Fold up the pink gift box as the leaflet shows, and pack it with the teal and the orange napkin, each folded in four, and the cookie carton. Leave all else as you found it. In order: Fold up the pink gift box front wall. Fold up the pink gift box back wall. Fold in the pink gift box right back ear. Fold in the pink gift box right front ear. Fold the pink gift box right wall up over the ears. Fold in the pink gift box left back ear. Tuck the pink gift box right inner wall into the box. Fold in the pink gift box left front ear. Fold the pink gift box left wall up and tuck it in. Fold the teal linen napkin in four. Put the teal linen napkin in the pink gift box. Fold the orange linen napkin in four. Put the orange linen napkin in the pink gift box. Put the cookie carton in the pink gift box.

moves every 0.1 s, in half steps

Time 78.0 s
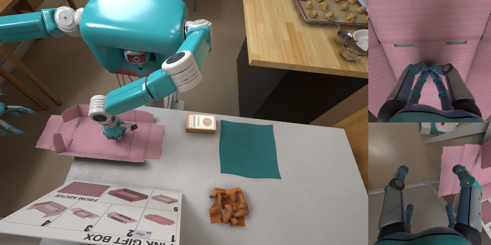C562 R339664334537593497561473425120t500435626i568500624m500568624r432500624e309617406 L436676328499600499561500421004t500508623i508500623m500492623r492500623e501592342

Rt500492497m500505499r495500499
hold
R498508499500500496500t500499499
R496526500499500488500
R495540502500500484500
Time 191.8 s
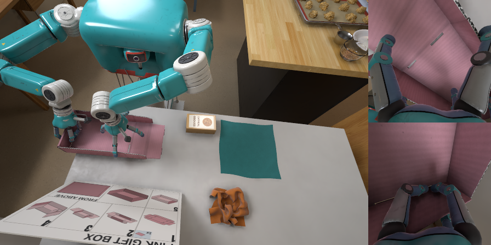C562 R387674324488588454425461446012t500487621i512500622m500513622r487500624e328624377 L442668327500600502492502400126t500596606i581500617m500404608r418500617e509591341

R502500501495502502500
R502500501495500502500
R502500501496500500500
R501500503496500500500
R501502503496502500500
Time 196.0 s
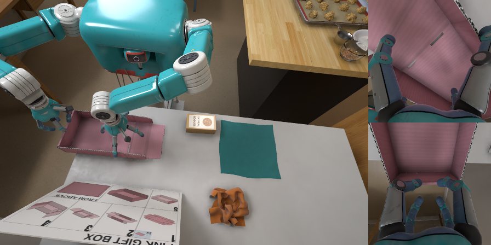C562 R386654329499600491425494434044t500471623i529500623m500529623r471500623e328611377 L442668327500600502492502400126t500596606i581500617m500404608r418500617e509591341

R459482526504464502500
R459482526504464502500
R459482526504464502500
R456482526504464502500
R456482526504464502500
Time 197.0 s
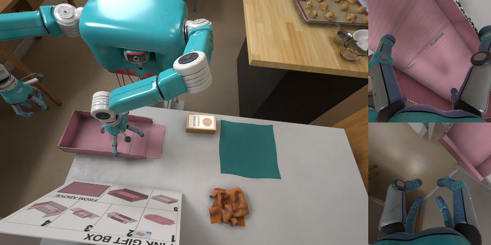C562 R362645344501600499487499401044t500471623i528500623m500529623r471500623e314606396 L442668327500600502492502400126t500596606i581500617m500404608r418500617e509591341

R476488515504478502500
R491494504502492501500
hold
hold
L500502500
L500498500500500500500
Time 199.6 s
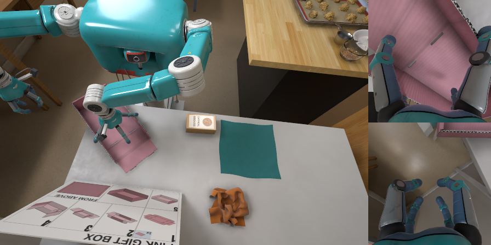C562 R359644345500600500496500400044t500471623i528500623m500529623r471500623e313605399 L436667333501600501425502434126t500596608i580500618m500405610r418500617e505594341

L486500509500536500500
L486500506500536500500
L486500504500536500500
L485502503501536498500
L485502503501536498500
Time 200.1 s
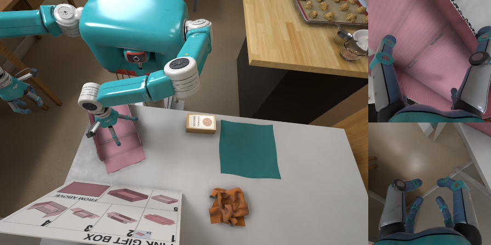C562 R359644345500600500496500400044t500471623i528500623m500529623r471500623e313605399 L432667333502600500407502464126t500596608i580500618m500405610r418500617e502596341

L484500505502536501500
L484500505502538501500
L483502502501538498500
L483502502501536498500
L482500504500536500500
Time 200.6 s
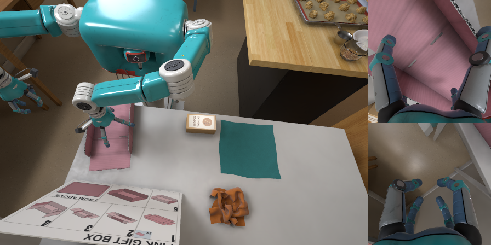C562 R359644345500600500496500400044t500471623i528500623m500529623r471500623e313605399 L428667333502600500400502496126t500596608i580500618m500405610r418500617e498598342

L484500505500538500500
L482502504500536500500
L482502504501536498500
L484500505501536498500
L485500508500538500500
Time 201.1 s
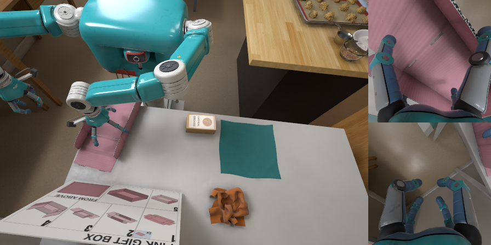C562 R359644345500600500496500400044t500471623i528500623m500529623r471500623e313605399 L423667334501600499404501528126t500596608i580500618m500405610r418500617e494600343

L485502508500538500500
L483502507501536498500
L482502504501536498500
L484500505500536500500
L484500505500536500500
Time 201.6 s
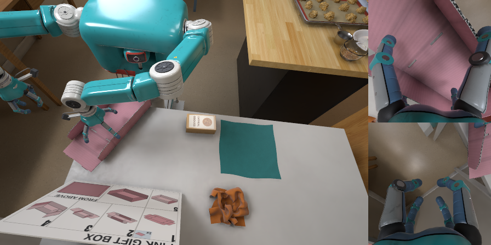C562 R359644345500600500496500400044t500471623i528500623m500529623r471500623e313605399 L419667334501600499418501557126t500596608i580500618m500405610r418500617e490602344

L484502505498538499500
L484502505499538497500
L484500505501536498500
L485500503500536500500
L486502501500536500500
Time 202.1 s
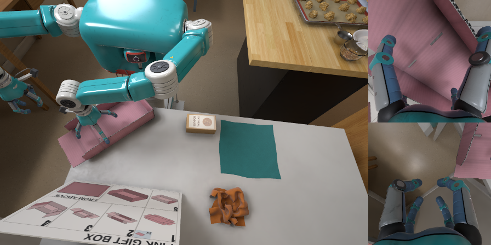C562 R359644345500600500496500400044t500471623i528500623m500529623r471500623e313605399 L415667334500600498440502580126t500595608i580500618m500405610r418500617e486604345

L486502501500536500500
L486500501500536500500
L486502501501538498500
L486502504501538498500
L486502504500536500500
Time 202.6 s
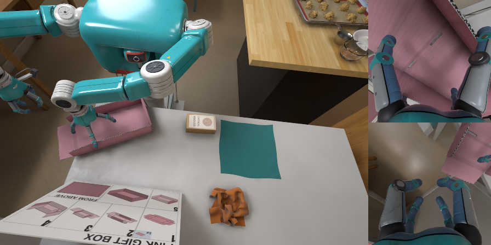C562 R359644345500600500496500400044t500471623i528500623m500529623r471500623e313605399 L411667334500600498469502595126t500595608i580500618m500405610r418500617e483605347

L487502502500536500500
L489502503500536500500
L490502506500536500500e490520501
L490502506500534500500e493528501
L493502505501528498500e496526503
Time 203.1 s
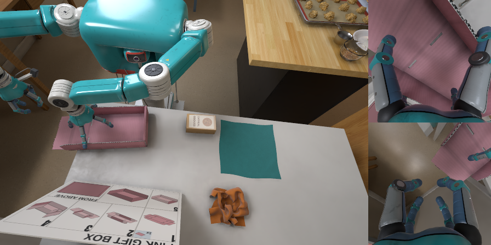C562 R359644345500600500496500400044t500471623i528500623m500529623r471500623e313605399 L409667334499600498499502600126t500595608i580500618m500405610r418500617e481609348

L495502504501522498500e495524502
L495502504500516500500
L498502504500512500500
Lt500497502m500503502
L500502504
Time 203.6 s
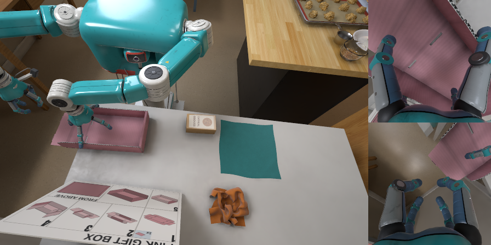C562 R359644345500600500496500400044t500471623i528500623m500529623r471500623e313605399 L408667334500600498509502600126t500594609i580500618m500405609r418500617e480611348

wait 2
Rt500503501r501500501
Rt500516501i497500503m500497503r503500504
Rt500533498i493500506m500493506r507500506
Rt500545489i491500506m500491506r509500506
Rt500537487r509500503 Lt500499501m500504502
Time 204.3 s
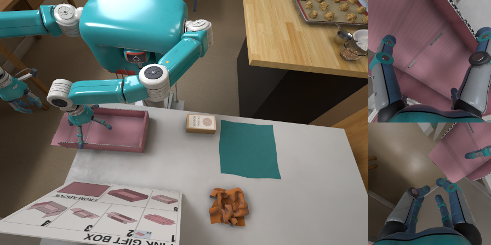C562 R359644345500600500496500400011t500501623i525500629m500525629r475500629e313605399 L408667334500600497509503600126t500594609i580500618m500405609r418500617e480611348

Rr506500501
Rt500508494i496500500m500496500r504500500
Rt500501499i497500499m500495499r503500499
Rt500497502i495500493m500489492r510500492
Rt500492504i492500480m500491479r506500480
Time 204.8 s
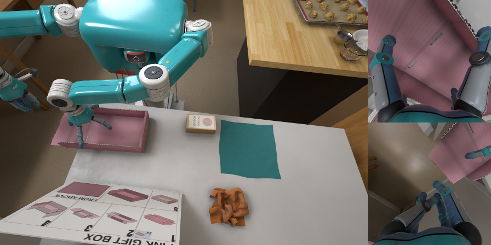C562 R359644345500600500496500400000t500517616i517500629m500521630r484500629e313605399 L408667334500600497509503600126t500595608i580500618m500405610r418500617e480611348

Rt500486507i500500467m500497465r499500467
Ri507500468m500498468r491500469
Rt500488506i508500482m500494474
Ri505500494m500501487r497500490
Rt500496501i503500497r497500497
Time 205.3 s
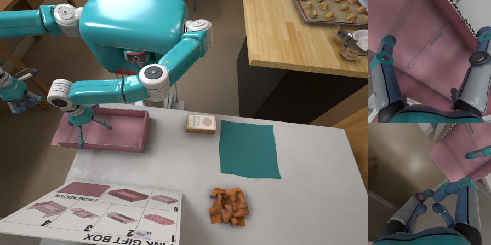C562 R359644345500600500496500400000t500504621i517500594m500517594r482500592e313605399 L408667334500600497509503600126t500595608i580500618m500405610r418500617e480611348

Rt500496502
L501500503t500499501m500502501
L501498503t500499500m500499500
R504498505500494500500 L500498500502500501500t500502499i502500499r498500499
R513498509500480500500 L499496502t500503498i503500498r497500498
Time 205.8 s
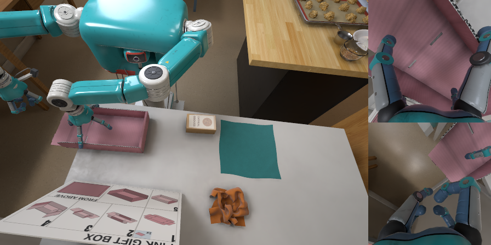C562 R359644346500600500498500400006t500500623i519500591m500519591r481500591e313605399 L408667334499600498509502600126t500596607i581500618m500405610r418500617e480611348

R520500513500472500500 L501488503500500500500t500505496i505500496r495500496
R522502514500470500500 L501480503t500505495i512500492m500498497r487500492
R522502514498470499500 L504472502500504500500t500505496i519500486m500494494r482500488
R520502513498470499500 L509472500500508500500t500504497m500492492r485500489
R520500513500470500500 L513472500500512500500t500502498i511500491m500493493
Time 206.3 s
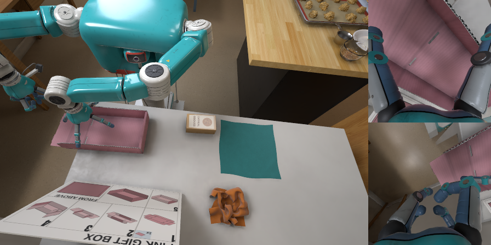C562 R365645349500600500525500403006t500500623i519500591m500519591r481500591e314606397 L409663334499600498512502599126t500602602i597500607m500399604r401500605e481609347

R520502513500470500500e504500493 L513472500500514500500m500496495
R522502514500468500500e504500493 L518478501499518502500t500491506i489500508m500511509r511500508
R522502514500470500500e504498493 L523488499500524504500t500487510i487500510m500512510r513500510
R522502514500470500500e505502491 L529498497500528504500t500488509i488500509m500508506r513500509
R520500513500470500500 L530496500499528506500t500490507i489500507r512500508
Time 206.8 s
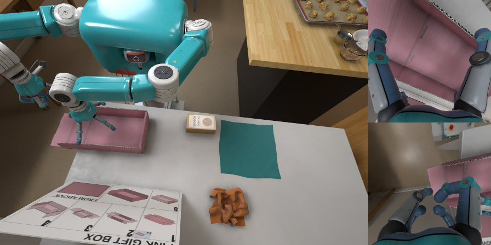C562 R370647352500600500552500414006t500500623i519500591m500519591r481500591e315606395 L414659333496600498530503595126t500591611i590500612m500409613r410500612e488607344

R519500515500470500500 L529498502499528506500t500493505i489500507m500498497r511500508
R522502514500470500500 L530500500499528506500t500488508i487500508m500492493r512500508
R523502512500470500500 L530500500499528506500t500489507i488500507m500485485r512500507
R520500513500470500500 L530498500499528506500t500489507i494500504m500486486r506500503
R520500513498470499500 L530498500499530506500t500498502i497500502r505500503
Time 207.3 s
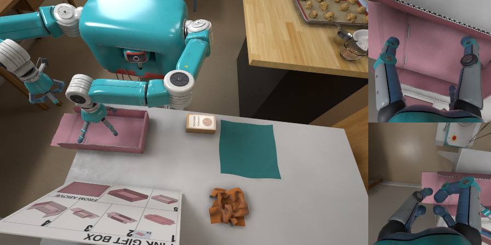C562 R375648355500600500572500430006t500500623i519500591m500519591r481500591e316608392 L421659333490599498552507585126t500577620i576500621m500402607r424500621e500608339

R522502514500468500500 L528498499499530506500t500500501i497500502
R522502514500468500500 L529498497501528507500t500499500
R522502514500470500500 L530498498501528507500t500497501i498500501
R520502513500470500500 L529504502500522509500t500499500i496500502m500502502r506500502
R520502513500470500500 L524510502501510512500t500492503i482500505m500509510r519500505
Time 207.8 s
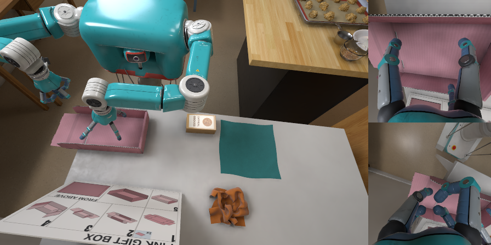C562 R382649358500600500590500456006t500500623i519500591m500519591r481500591e318610389 L429660333482598501573513567126t500574622i572500623m500397601r428500624e512611337

R522502514500470500500 L523516499501502514500t500500501i501500500m500506506r499500500
R522502514500470500500 L523518499500500516500t500501500i504500498m500509506
R519506510500474500500 L524520502500500516500t500503499i509500497m500509505
R518512505500480500500 L524518502501500514500m500510506
R515516501500482500500 L518518501501500512500m500512508
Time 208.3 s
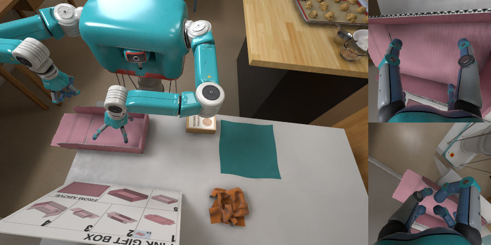C562 R386651361500600500598500478006t500500623i519500591m500519591r481500591e321612385 L435665332469595502571522567126t500573623i572500624m500410612r428500624e525618337

R516516500500484500500 L509514500500500509500m500512508
R513516500498486499500 L504512502m500511508
R516516500498486499500 L502512501500500504500t500498500i495500501m500506503r505500501
R512512499500488500500 L502508501t500488504i480500505m500514505r520500505
R506504501 L502504501t500501500i501500500m500504502r499500499
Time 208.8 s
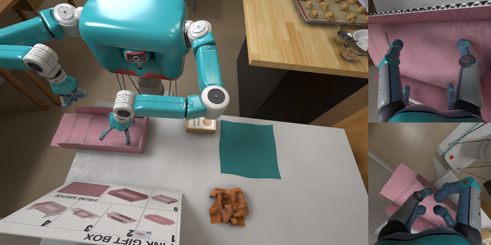C562 R391656360500600500600500494006t500500623i519500591m500519591r481500591e323616381 L437669332463593502570526567126t500570624i567500625m500426621r433500625e529622337

R501500503 Lt500497501i496500501m500509503r504500501
Lt500506498i510500497m500498501r489500497
Lm500498500
Lr494500498
hold
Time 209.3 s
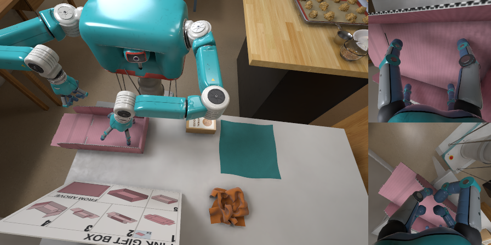C562 R391656360500600500600500494006t500500623i519500591m500519591r481500591e323616381 L437669332463593502570526567126t500572624i572500624m500427623r428500624e529622337

L500494504
hold
hold
hold
R499498502 L504498500
R499502502 L507500499
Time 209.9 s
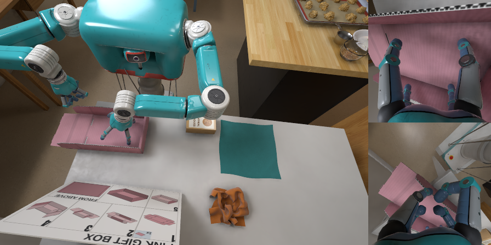C562 R391656360500600500600500494006t500500623i519500591m500519591r481500591e323616381 L437669332463593502570526567126t500573623i572500624m500427623r428500624e529622337

R498506504 L510500499
R496508503 L510500499
R496506503 L510498499
R498506504 L510498499
R498506504 L511500497
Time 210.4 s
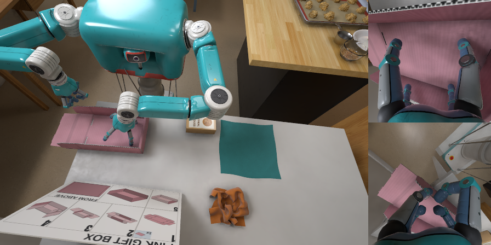C562 R390659361500600500600500494006t500500623i519500591m500519591r481500591e323617382 L440669332463593502570526567126t500573623i572500624m500427623r428500624e532622337

R496506503 L508502498
R496508503500498500500 L504502500
R496508503 L501504503
R496508503 L501504503
R499508502 L499504502
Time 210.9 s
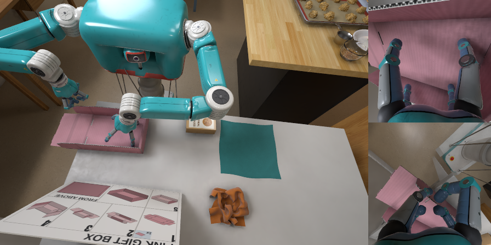C562 R389661361500600500600500495006t500500623i519500591m500519591r481500591e322618384 L441671331463593502570526567126t500573623i572500624m500427623r428500624e533623338

R501510503 L499506502
R502510501 L501510503
R500508500 L501512503t500499500
R500508500 L503514504
R500508500 L504516502
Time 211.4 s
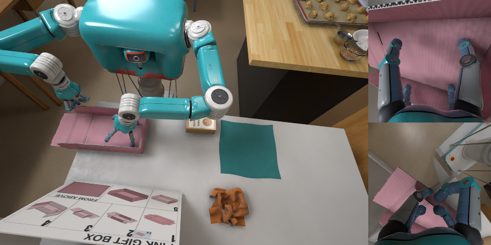C562 R389665361500600500600500495006t500500623i519500591m500519591r481500591e322620384 L440671331464593502570525567126t500573623i572500624m500427623r427500623e532623338

R500494500 L500498500500500500500
R500490500
Lr500500499
hold
hold
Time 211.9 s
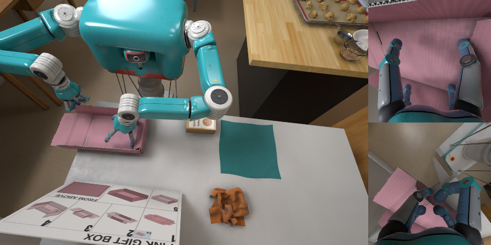C562 R389665361500600500600500495006t500500623i519500591m500519591r481500591e322620384 L440671331464593503570525567126t500573623i572500624m500427623r428500623e532623338

Lr499500500
hold
R501500503 L501502503
R501502503 L501506503499500502500
R500504500 L503510504498498504500
R500506500 L503512504r501500500
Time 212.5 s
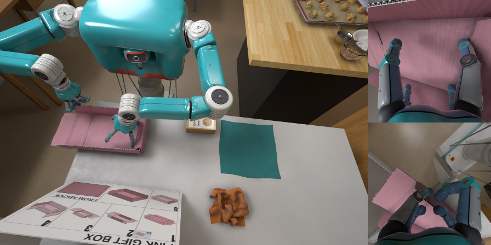C562 R389666361500600500600500495006t500500623i519500591m500519591r481500591e321621384 L441671331464593502570526567126t500573623i572500624m500427623r427500623e532623338

R500506500
R501502498
R499498490
R496496482 L501512503
R495494475 Lr501500501
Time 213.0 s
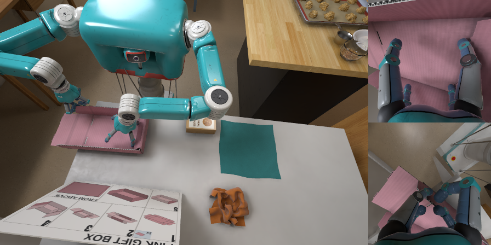C562 R388667358500600500600500495006t500500623i519500591m500519591r481500591e322622384 L440671331464593503570525567126t500573623i572500624m500427623r427500623e532623338

R498492470
R503492470
R506494472
R511494472
R515494472
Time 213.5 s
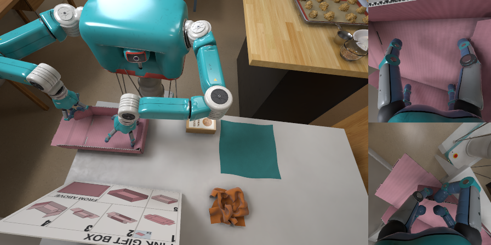C562 R390666350500600500600500495006t500500623i519500591m500519591r481500591e325622380 L440671331464593502570525567126t500573623i572500624m500427623r427500623e532623338

R520494475 Lt500500501
R521494477
R523494483
R526496485
R529496488 Lt500501500
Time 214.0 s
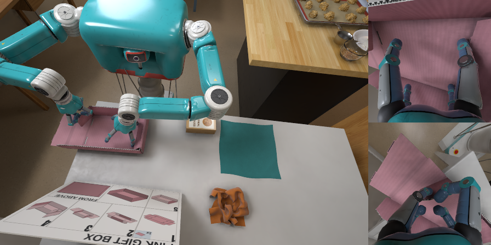C562 R396665345500600500600500495007t500499624i519500591m500519591r481500591e331623374 L440671331464593503570525567126t500572624i572500624m500427623r427500623e532623338

R529496493t500501499
R530496496 Lt500501499
R530496500
R528496503
R525498504t500502499
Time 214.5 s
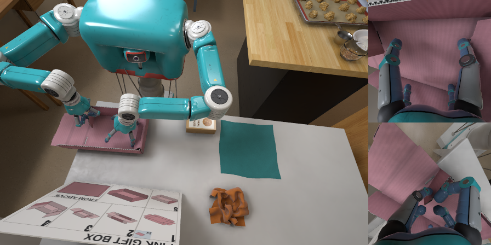C562 R403665344500600500600500495007t500499623i519500591m500519591r481500591e337623369 L440671331464593502570525567126t500573623i572500624m500427623r427500623e532623338

R523498508
R520496509
R516496509
R512498507 Lt500500499
hold
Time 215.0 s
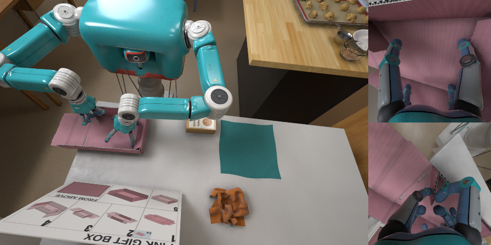C562 R408665346500600500600500495006t500500623i519500591m500519591r481500591e340624367 L440671331464593502570525567126t500573623i572500624m500427623r427500623e532623338

hold
L503512504500500504500
hold
Lt500500501
hold
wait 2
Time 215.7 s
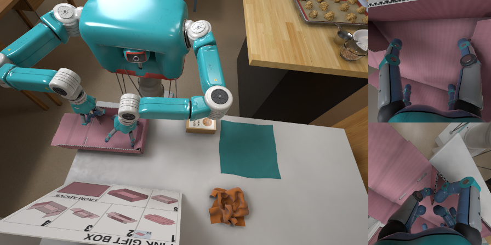C562 R408665346500600500600500495006t500500623i519500591m500519591r481500591e340624367 L440671331464593502570525567126t500573623i572500624m500427623r427500623e532623338

R492492498 Lr501500500
R482488495
R476486494
R476486494500502500500
R480480496500512500500
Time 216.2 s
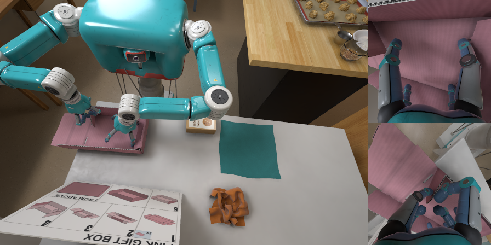C562 R403663345500600500600500494006t500500623i519500591m500519591r481500591e337623369 L440671331464593503570525567126t500573623i572500624m500427623r427500623e532623338

R482472499500522500500t500501500
R484468500499526502500
R485470499499528502500t500499500e489464508
R497478494500532500500t500499500e496460503
R506486485500538500500e505474496
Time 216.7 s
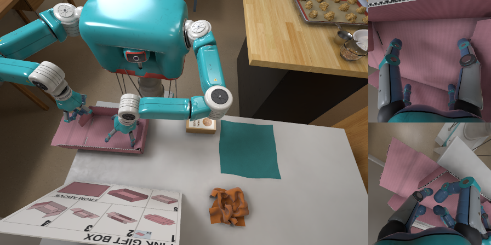C562 R400657344500600500595500470006t500500623i519500591m500519591r481500591e334615371 L440671331464593503570525567126t500573623i572500624m500427623r427500623e532623338

R513492480500538500500
R513490480500538500500
R510490481500538500500
R510490481500538500500
R513490480500538500500
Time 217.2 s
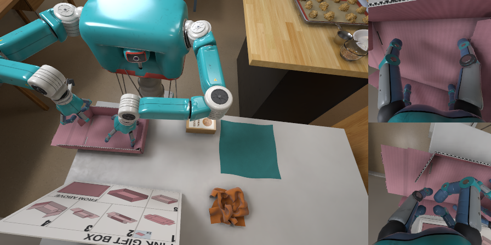C562 R403655338500600500579500438006t500500623i519500591m500519591r481500591e338614368 L440671331464593503570525567126t500573623i572500624m500427623r427500623e532623338

R512492482500536500500
R508494489500522500500 Lr501500501
hold
hold
hold
Rt500494503i502500504m500502504r498500504
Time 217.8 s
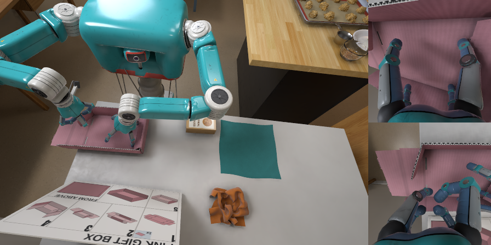C562 R404655336500600500567500426006t500500623i519500591m500519591r481500591e341613366 L440671331464593503570525567126t500573623i572500624m500427623r427500623e532623338

Rt500467509i517500522m500517522r483500522
Rt500431502i549500528m500549528r451500528
Rt500410479i578500508m500578508r422500508
Rt500428469i569500489m500569489r431500489 Lr501500500
hold
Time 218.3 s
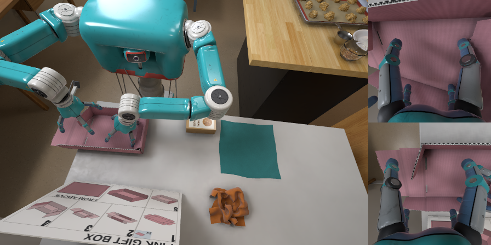C562 R404655336500600500567500426126t500411615i589500614m500589614r411500614e341613366 L440671331464593502570525567126t500573623i572500624m500427623r427500623e532623338

Rt500484485i516500485m500516485r484500485
Lt500501500
hold
Rt500497496
R502498501500504500500
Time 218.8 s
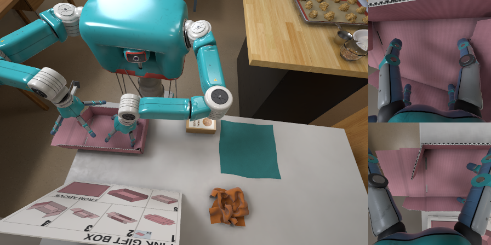C562 R404655336500600500567500426126t500396600i604500600m500604600r396500600e341613366 L440671331464593503570525567126t500573623i572500624m500427623r427500623e532623338

R504502500500516500500
R505506498500526500500
R507506499500530500500
R507506499500530500500
R507506499500530500500
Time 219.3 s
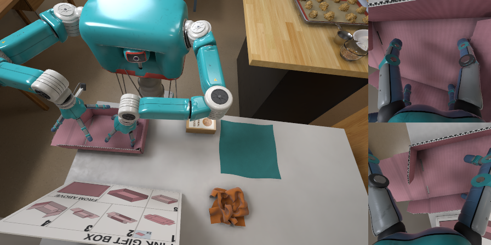C562 R406656335500600500549500413126t500396600i604500600m500604600r396500600e342614365 L440671331464593503570525567126t500573623i572500624m500427623r427500623e532623338

R507506499500530500500
R508506498500530500500
R508506498500530500500
R507506499500530500500
R507506499500530500500
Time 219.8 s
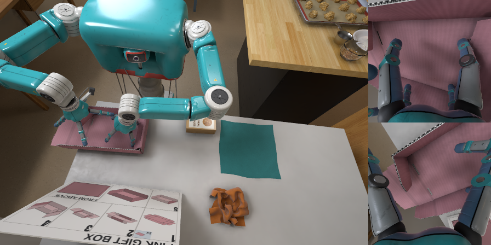C562 R408659335500600500523500403126t500396600i604500600m500604600r396500600e343615364 L440671331464593503570525567126t500573623i572500624m500427623r427500623e532623338

R507506499500530500500
R507506499500530500500
R508506498500530500500 Li501500499
R507506499500524500500 Lt500501499
R504508500500512500500
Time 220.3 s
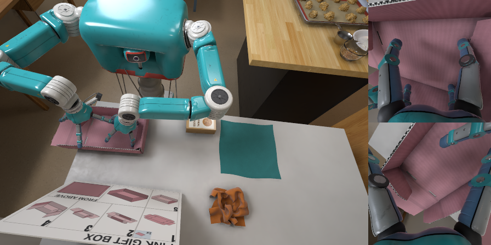C562 R409661334500600500498500400126t500396600i604500600m500604600r396500600e345617364 L440671331464593503570525567126t500573623i572500623m500427623r427500623e532623338

R503508499500504500500
R502508501
R502508501
R502508501e500498500
R503508499 Lt500501500
